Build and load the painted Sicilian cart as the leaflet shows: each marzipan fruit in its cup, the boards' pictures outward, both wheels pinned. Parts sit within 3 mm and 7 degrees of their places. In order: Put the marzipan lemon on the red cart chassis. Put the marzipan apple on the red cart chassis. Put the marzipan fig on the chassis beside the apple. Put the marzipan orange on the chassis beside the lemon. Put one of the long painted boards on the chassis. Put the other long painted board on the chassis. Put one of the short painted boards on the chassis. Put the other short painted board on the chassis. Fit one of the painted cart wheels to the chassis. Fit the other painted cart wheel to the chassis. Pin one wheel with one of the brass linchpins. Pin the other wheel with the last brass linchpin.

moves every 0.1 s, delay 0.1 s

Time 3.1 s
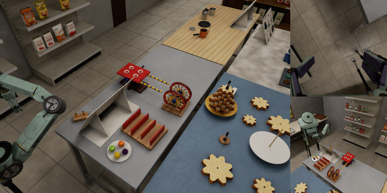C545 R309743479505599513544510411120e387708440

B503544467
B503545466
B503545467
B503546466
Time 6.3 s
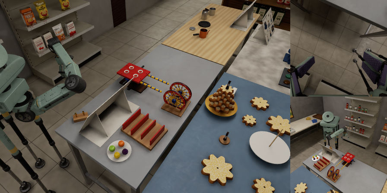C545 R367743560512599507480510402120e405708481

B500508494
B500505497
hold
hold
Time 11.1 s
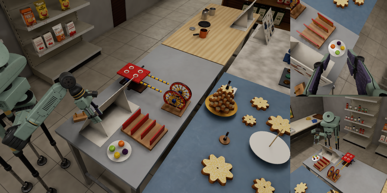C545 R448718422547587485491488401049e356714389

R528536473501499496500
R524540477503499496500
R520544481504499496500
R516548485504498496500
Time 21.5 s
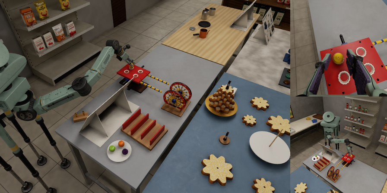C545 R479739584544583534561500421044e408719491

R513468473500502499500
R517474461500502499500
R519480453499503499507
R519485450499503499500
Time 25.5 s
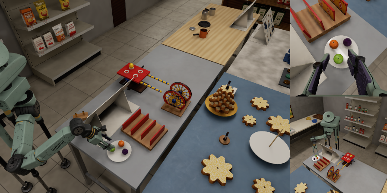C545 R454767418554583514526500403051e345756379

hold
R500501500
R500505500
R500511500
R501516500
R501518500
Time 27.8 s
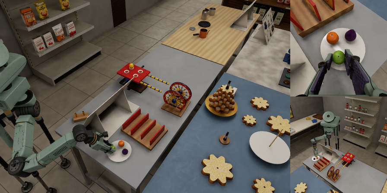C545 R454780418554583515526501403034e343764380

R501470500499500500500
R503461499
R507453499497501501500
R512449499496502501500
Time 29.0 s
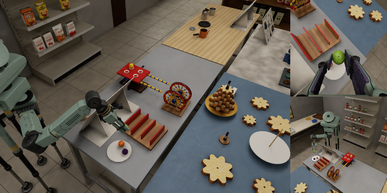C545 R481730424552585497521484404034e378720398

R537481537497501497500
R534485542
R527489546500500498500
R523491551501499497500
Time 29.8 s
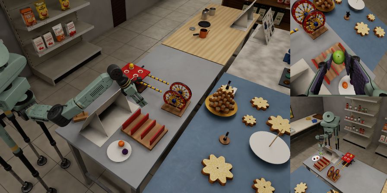C545 R503719463556583499521485403034e399711429

R503498556505499499500e513501528
R501500557505498500500e513503529
R499502556505498500500
R497501557506498500500
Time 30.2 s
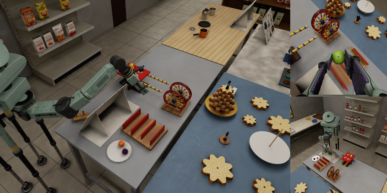C545 R505719487556583506523492403034e404711441

R494502557505498501500
R493504555504499501500
R491505556504499500500
R489506555504499500500
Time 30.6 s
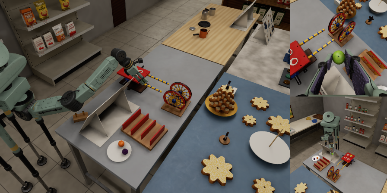C545 R502720511555583513524499403034e407711453

R487508554503499501500
R487510553
R486512552
R485515551
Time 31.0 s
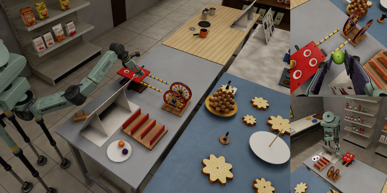C545 R497724534554583516525502403034e408712466

R483520549
R484525545499500500500
R486530536498500500500
R489534527e505517512
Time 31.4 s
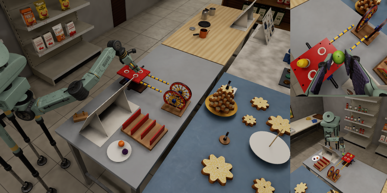C545 R490733554554583515525501403034e409715477

R494528514
R497520506500500500500
R499510501
hold
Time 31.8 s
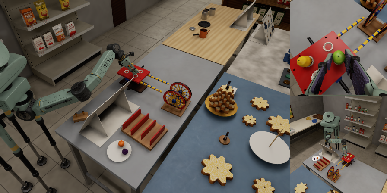C545 R487744560554583514525500403034e411720477

R500500499
hold
R500500500
R500505500
R500510500
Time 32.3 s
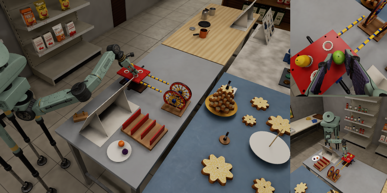C545 R487744560554583514525500403034e411721477

R500513500
R500511501
R500507501
hold
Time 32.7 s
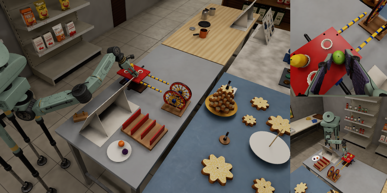C545 R487749560554583514525500403034e412723476

hold
hold
R500499500501500500512
hold
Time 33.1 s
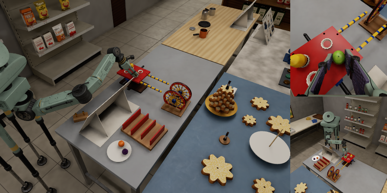C545 R487750560554583514525500403035e412723475

hold
hold
hold
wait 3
R500492500
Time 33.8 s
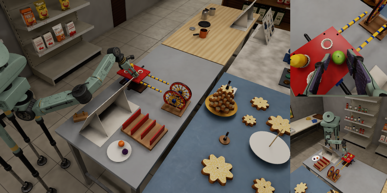C545 R487749560554583514525500403046e412723475

R500482500
R500471499
R502465496
R507462485500499500500
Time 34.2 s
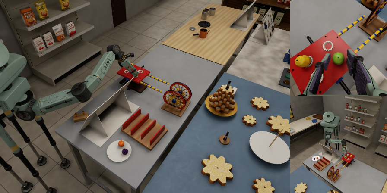C545 R488741560554583515525501403046e410718478

R514462473501499500500
R518469463502499500500
R520473456
R518479452501499499500
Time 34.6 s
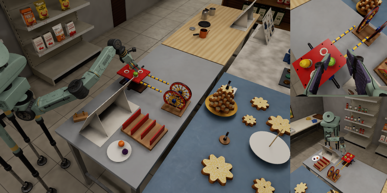C545 R494726547554583517527502404046e408712472

R517482450500499499500
R515486448499499499500
R514488446498500499500
R511492445497500499500
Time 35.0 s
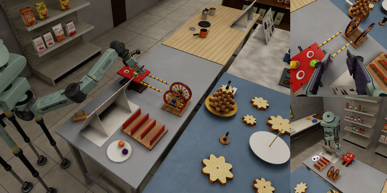C545 R501719525554582517528501404046e407710460

R509495445496500499500
R506497445494501499500
R504499444494501499500e494502470
R501502445494501499500e493505467
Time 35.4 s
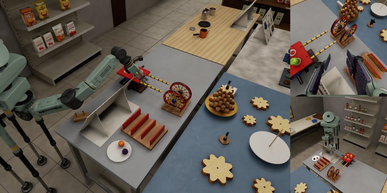C545 R504717502556582511527494404046e405710447

R499506444494501500500
R495508445494501500500
R492510444494501501500
R490513445495501501500
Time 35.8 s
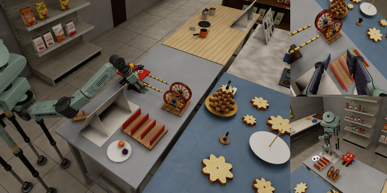C545 R503719478557582503526486405046e400712431

R488515447496500501500
R486517449
R484519449499499501500
R482521451500499501500
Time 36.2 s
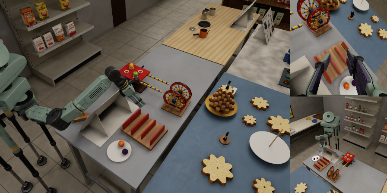C545 R497726455556583500526482405046e391717413

R481523454501498501500e477523464
R480526456503498501500
R478529457505498501500
R477530460506497501500
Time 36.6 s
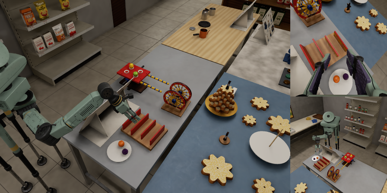C545 R489736435556583503529484406046e380728397

R477532463507497500500
R477537465507497500500
R478541469507497499500
R482540477506498499500
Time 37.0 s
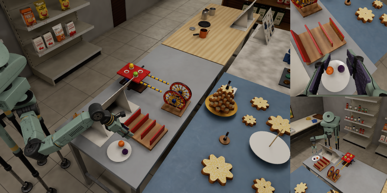C545 R479751420556582514533493406046e366743386

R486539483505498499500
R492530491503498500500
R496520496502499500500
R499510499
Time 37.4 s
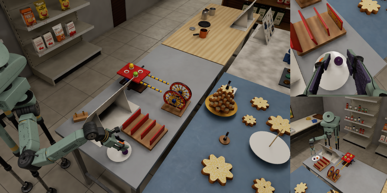C545 R474765413557580521536499407046e358755383

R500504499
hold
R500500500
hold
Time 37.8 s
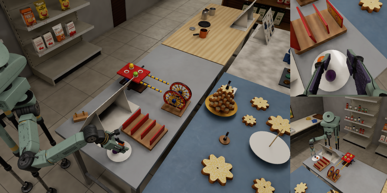C545 R474767413557580521536499407046e358755383

R499499501
R495500501499502501500
R490500501497504501500
R484500502496507501500
R480499502496510502500e487496495
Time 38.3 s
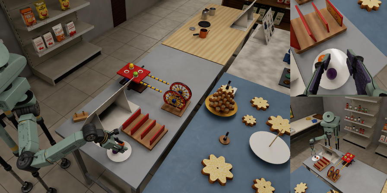C545 R471767414557581517532497405046e355754382

R477499503500510501500e484503495
R477500503504509500500
R481500502504507499500
R486500502503504499500
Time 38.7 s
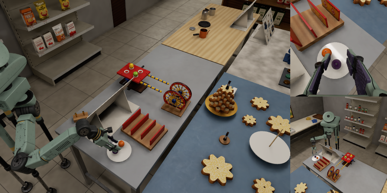C545 R461767415558581509518498402046e348756380

hold
R498500501
hold
hold
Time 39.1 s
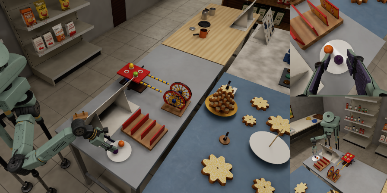C545 R458767415559580509516500401046e346757380

R500505500
R501512500
R501517499
R500519499
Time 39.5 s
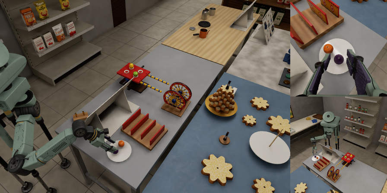C545 R459771415559580509516500401046e346759380

R500519500
R500519500
R500516500
R500513500
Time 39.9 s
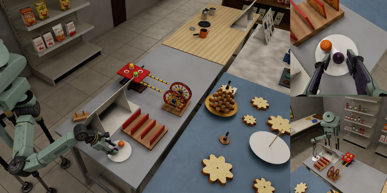C545 R459779415559580509516500401046e344763380

R500508500
hold
hold
R500499500501500500486
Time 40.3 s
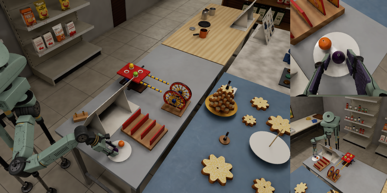C545 R459781415559580509516500401046e343765380

hold
hold
hold
hold
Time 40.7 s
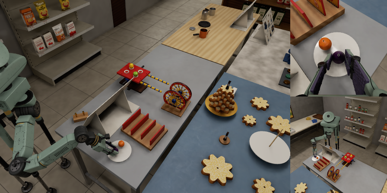C545 R459781415559580510516501401035e343765380

hold
hold
hold
R500492500
R500483500
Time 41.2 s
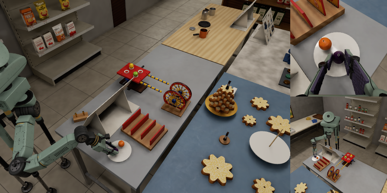C545 R459781415559580510516501401033e344764380

R501471500499500500500
R504463501
R512457504498500501500
R520454506496500502500
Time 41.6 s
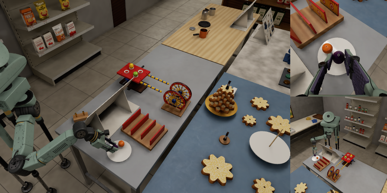C545 R460767415559580509516500401033e349754380

R527454511495500502500
R530458516495500501500
R532461521494499501500
R531464525494498501500
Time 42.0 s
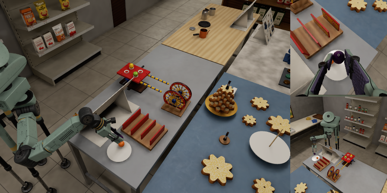C545 R472749421556582504516494402033e365736387

R531467530494498501500
R529471533495499500500
R528473538495498500500
R526475542496497499500
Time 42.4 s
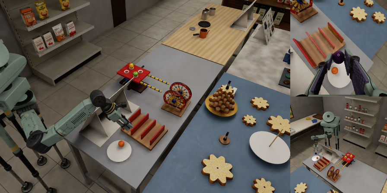C545 R485735434555584499519486403033e381723400

R523478545497497499500e530484535
R521481546498497499500
R520483549498496499500
R517486550499495499500
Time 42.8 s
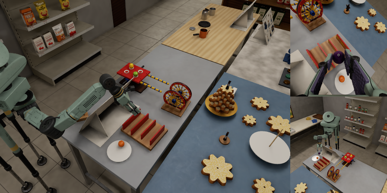C545 R494726453555584498524482405033e393716416

R514488551500495498500
R512490552501495498500
R510491552502495499500
R508493553502495499500
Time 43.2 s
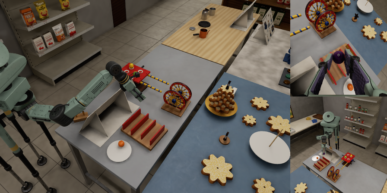C545 R500721475556583503531482407033e401712432

R506495554503495499500
R505496555503494499500
R503498555504494499500
R502500555504494500500
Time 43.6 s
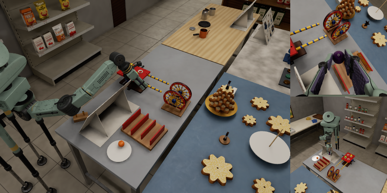C545 R503719499556583511539486409033e405711446

R501502554504494500500
R499504554504494500500
R497506556504494500500
R497507555504495500500
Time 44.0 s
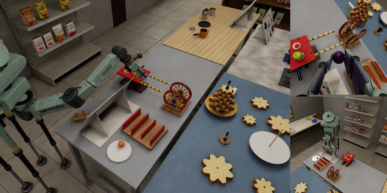C545 R503720522554582520546491412033e408711461

R496509555504495500500
R495511554504495500500
R494514553503495500500e501511532
R493517551503496500500e501513530
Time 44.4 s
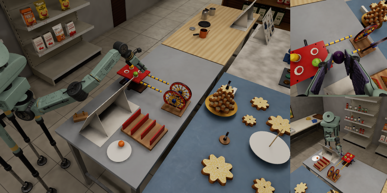C545 R501724546551581528553496415033e409714476

R492522549503496500500
R492525546502496500500
R493530538501497500500
R494531528501498499500
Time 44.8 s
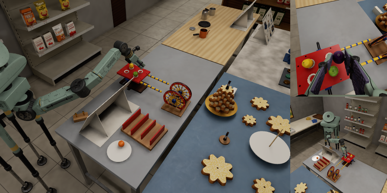C545 R498734566549580534558499418033e409720486

R496527515501498499500
R498518506
R499509502
R500503501
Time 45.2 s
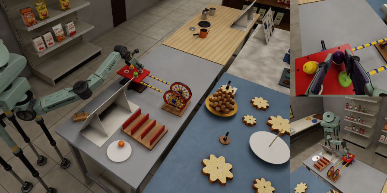C545 R496744572549580535559499420033e411725485

hold
hold
R500505499
R500510499500500501500
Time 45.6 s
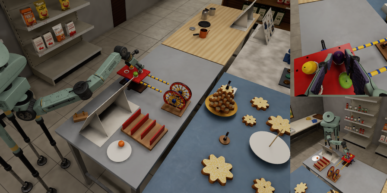C545 R496745572549580536559499420033e411725485

R500513499
R500511500
R500507500
hold
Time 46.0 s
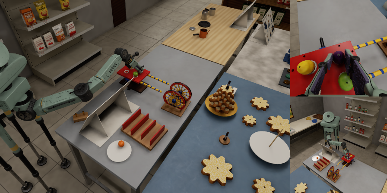C545 R496750572548580535559500420033e412728484

hold
hold
R500500500501500500512
hold
R500500500500500500500
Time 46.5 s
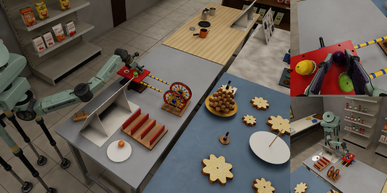C545 R496750572548580536559500420035e412728483

hold
hold
hold
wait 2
R500492500
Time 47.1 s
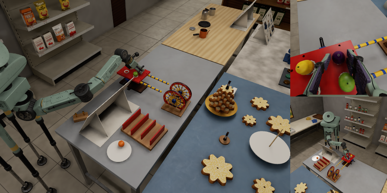C545 R496750572548580536559500420045e412728483

R500482499
R500471499
R500464496
R503460485499501500500
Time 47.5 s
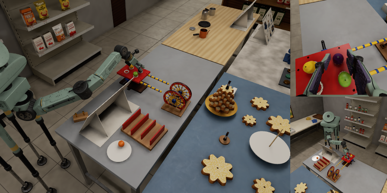C545 R497739571548580536559500420045e410722487

R506460473
R508465462498501500500
R509471454497502500507
R507478451496503500500
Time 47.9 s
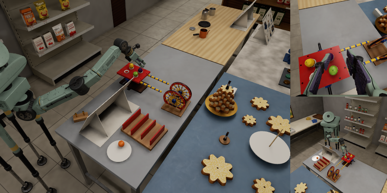C545 R499724556549581533558498418045e407713483

R507482449496503499500
R506485446495503499500
R505489444495503499500
R503493445494503499500
